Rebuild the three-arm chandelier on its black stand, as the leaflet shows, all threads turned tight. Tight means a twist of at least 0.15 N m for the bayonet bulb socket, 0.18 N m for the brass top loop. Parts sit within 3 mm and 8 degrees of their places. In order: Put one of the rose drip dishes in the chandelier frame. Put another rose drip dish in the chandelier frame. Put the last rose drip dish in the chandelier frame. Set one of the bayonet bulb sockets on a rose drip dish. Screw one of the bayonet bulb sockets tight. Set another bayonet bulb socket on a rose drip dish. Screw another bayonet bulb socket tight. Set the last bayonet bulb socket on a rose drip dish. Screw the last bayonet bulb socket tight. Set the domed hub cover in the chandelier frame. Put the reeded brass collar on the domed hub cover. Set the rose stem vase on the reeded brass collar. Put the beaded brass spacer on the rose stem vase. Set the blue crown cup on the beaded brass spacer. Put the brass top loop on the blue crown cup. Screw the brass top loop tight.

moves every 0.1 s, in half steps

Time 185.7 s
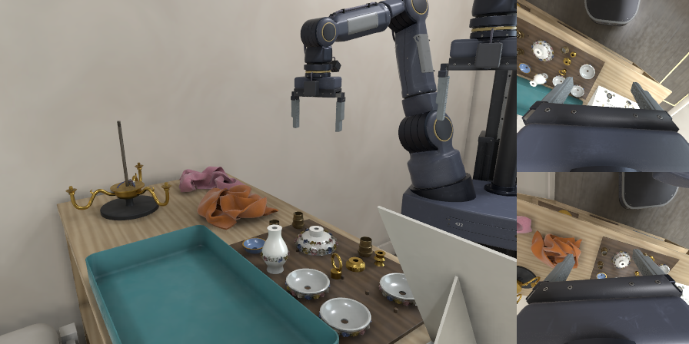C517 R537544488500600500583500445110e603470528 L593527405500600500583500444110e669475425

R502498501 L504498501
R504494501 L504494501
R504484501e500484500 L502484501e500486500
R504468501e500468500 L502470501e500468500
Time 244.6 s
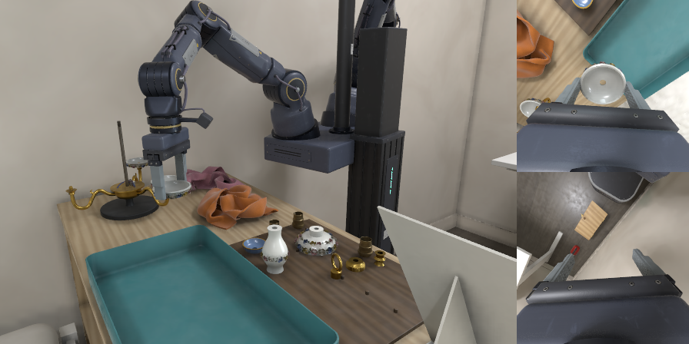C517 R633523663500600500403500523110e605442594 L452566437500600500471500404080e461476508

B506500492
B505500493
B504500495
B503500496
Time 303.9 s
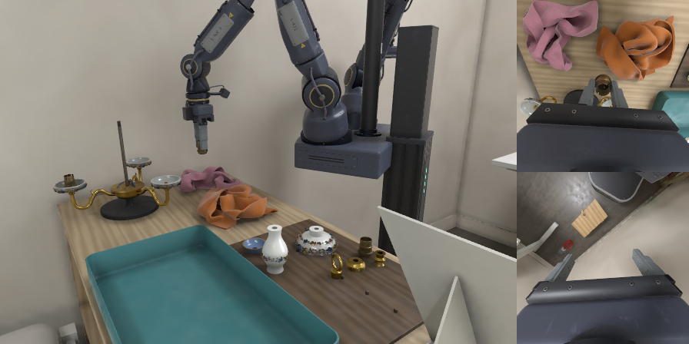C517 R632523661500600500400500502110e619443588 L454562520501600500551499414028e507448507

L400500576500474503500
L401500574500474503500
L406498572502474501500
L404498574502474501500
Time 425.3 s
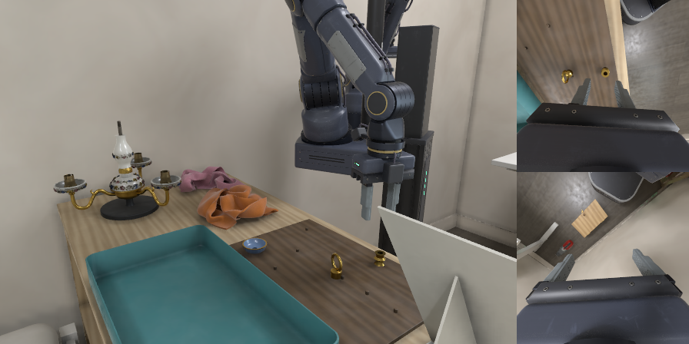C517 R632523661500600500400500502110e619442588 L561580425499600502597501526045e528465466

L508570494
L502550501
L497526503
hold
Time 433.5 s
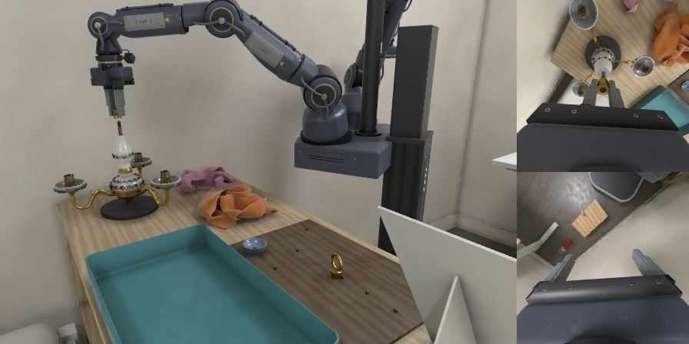C517 R632523661500600500400500502110e619442588 L400535510500600500592500461020e478471510

hold
hold
L504502501
L506508502
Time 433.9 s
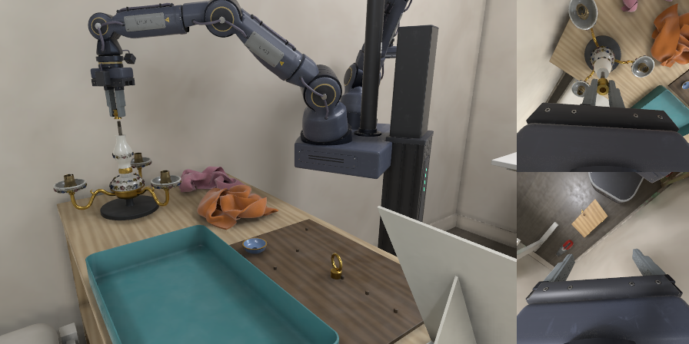C517 R632523661500600500400500502110e619442588 L400536510500600500592500461020e478471510

L504510501
L503506500
L503506500
L503506500
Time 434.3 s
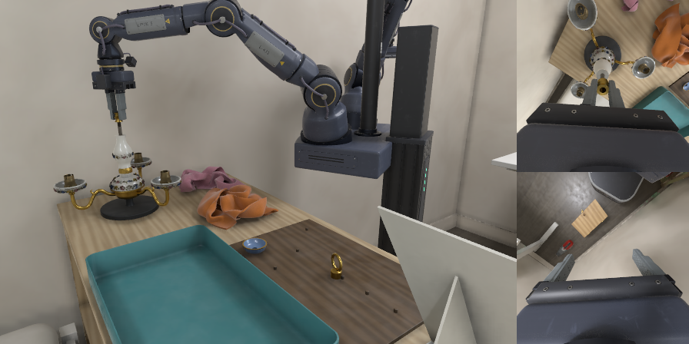C517 R632523661500600500400500502110e619442588 L400538510500600500592500461020e478471510

L503504500
hold
hold
L503514500
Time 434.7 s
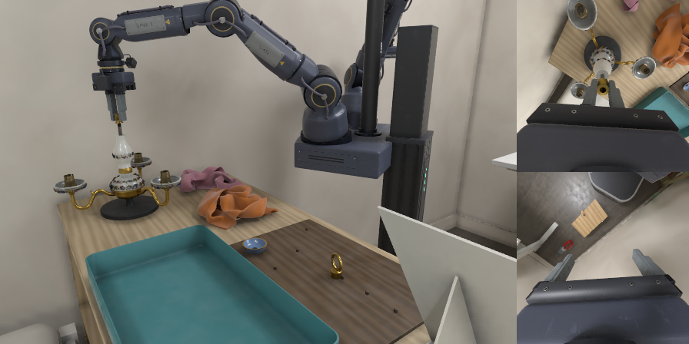C517 R632523661500600500400500502110e619442588 L400539510500600500592500461020e478471510

L503530500
L503534500
L503530500
L503522500
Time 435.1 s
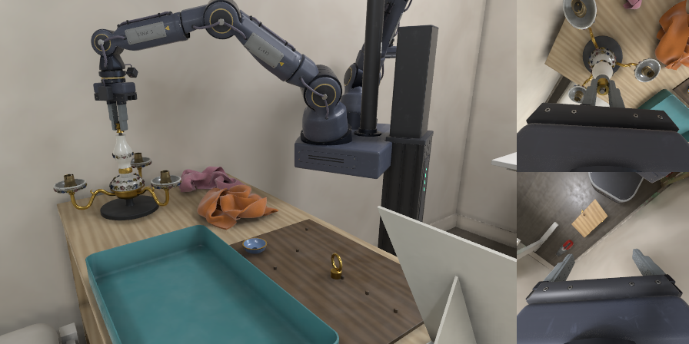C517 R632523661500600500400500502110e619442588 L400546510500600500592500461020e477472510

L503514500
L503506500
hold
hold
L503498500500500500520
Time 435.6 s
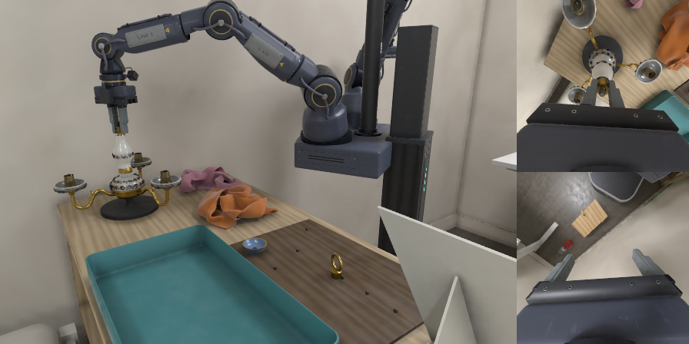C517 R632523661500600500400500502110e619442588 L400548510500600500592500461020e477473510

hold
hold
hold
hold
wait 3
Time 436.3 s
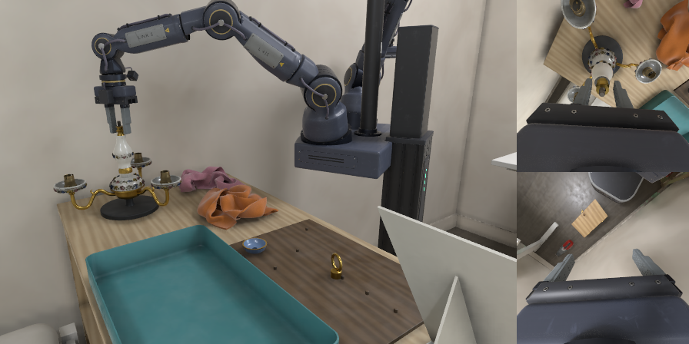C517 R632523661500600500400500502110e619442588 L400548510500600500592500461040e477473510

L502476501
L503452500
L504428498
L514422493e516482493
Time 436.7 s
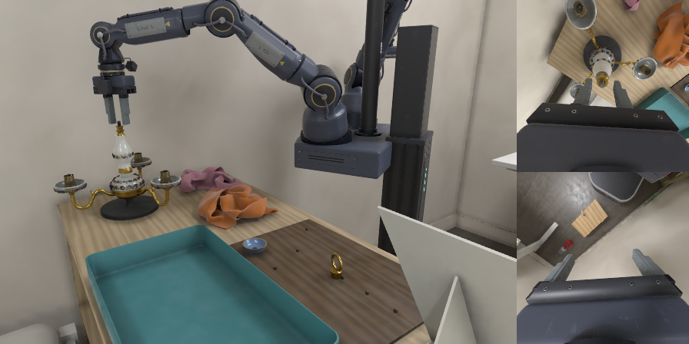C517 R632523661500600500400500502110e619442588 L401539510500600500592500461040e478471510

L544444472
L576476446500500500503
L595498433
L599510432500500500506
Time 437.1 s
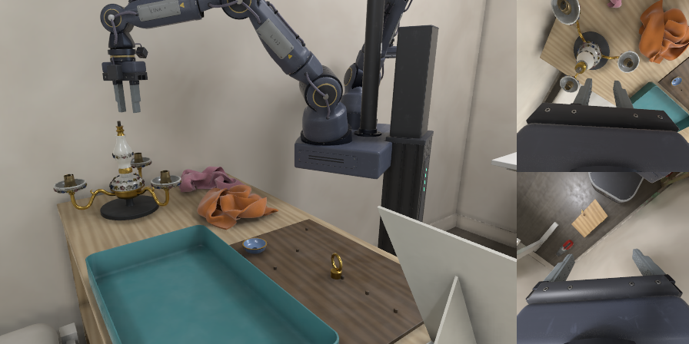C517 R632523661500600500400500502110e619443588 L414532500500600500592500461040e491459503

L598526433
L596536432500502500506
L593542432
L592544431500500500504
